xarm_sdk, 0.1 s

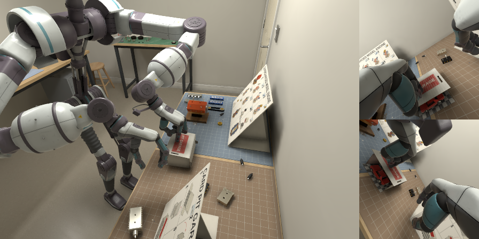R 653 -260 141, 30 -24 -92, 79 60 10, 45, tips 22 25 153, 30 91 155, 6 91 155. L 631 -58 98, 9 2 -100, -94 -33 -9, 0, tips 30 -54 100, 26 -60 154, 8 -54 93. Base. Camera 1037 -635 702, -45 68 -58, 85 53 -4
right.set_servo_cartesian([653.0, -259.5, 141.2, 173.6, 21.9, 124.6])
right.set_gripper_position(324)
right.move_thumb(21.6, 25.3, 153.1)
right.move_index(29.7, 91.0, 154.6)
right.move_middle(6.1, 91.2, 154.9)
left.set_servo_cartesian([631.4, -58.5, 97.6, -174.9, -0.3, -71.0])
left.set_gripper_position(0)
left.move_thumb(29.7, -54.1, 99.9)
left.move_index(25.7, -60.2, 153.8)
left.move_middle(8.1, -54.5, 93.1)
base.move(0.0, 0.0, 0.0)

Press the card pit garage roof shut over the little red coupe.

right.set_servo_cartesian([653.2, -259.4, 141.3, 173.5, 21.8, 124.6])
right.set_gripper_position(327)
right.move_thumb(21.9, 25.3, 153.1)
left.set_servo_cartesian([632.1, -57.7, 92.4, -174.8, -0.4, -70.9])
left.move_thumb(30.1, -54.4, 100.6)
left.move_index(25.9, -60.2, 153.5)
left.move_middle(8.1, -54.3, 93.3)
base.move(-0.1, -0.1, 0.0)
